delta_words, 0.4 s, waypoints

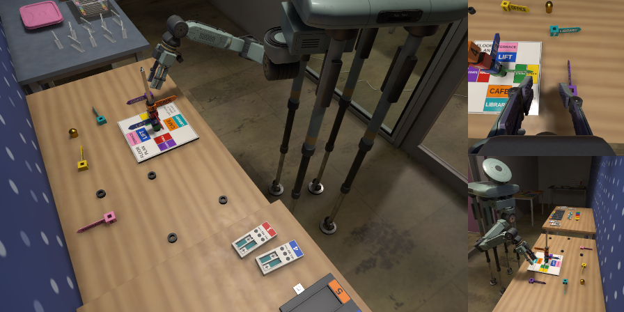R -337 810 1111, -48 82 -31, -54 1 84, 48. Base. Camera 944, 0 76 65, 100 0 0

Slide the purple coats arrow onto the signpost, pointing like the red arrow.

R left 52 down 77 away 61 tipaway 0 B500500500
